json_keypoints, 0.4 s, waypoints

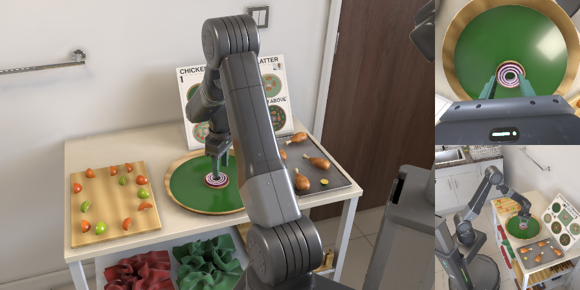R 411 -376 59, 0 0 -100, 0 100 0, 47. Base. Camera -109 560 866, 41 -72 -56, -87 -49 -1
{"arm": {"points": [411.1, -375.6, 179.5, 411.3, -409.8, 59.6, 411.3, -342.3, 59.4]}, "base": [0.0, 0.0, 0.000]}

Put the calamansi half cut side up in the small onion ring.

{"arm": {"points": [267.7, -439.2, 190.7, 266.6, -466.6, 70.6, 269.3, -411.8, 70.7]}}
